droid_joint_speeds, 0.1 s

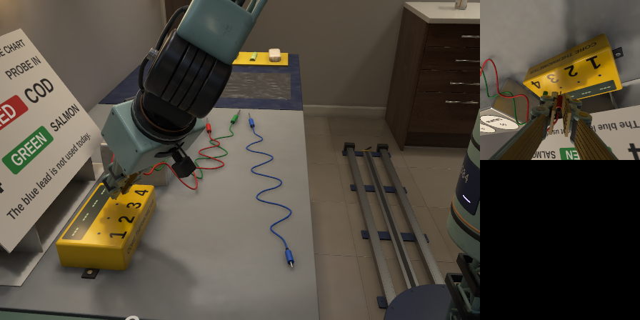R joints -32 48 98 -69 41 126, 897 295 110, 52 -40 -76, 61 79 0, 10. Torso joints 155. Base. Camera 607 932 526, 9 -87 -48, -100 -10 -1

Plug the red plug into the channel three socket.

[0.02, 0.04, 0.00, -0.05, -0.02, 0.05, 1.00, 0.000, 0.000, 0.000, 0.00]
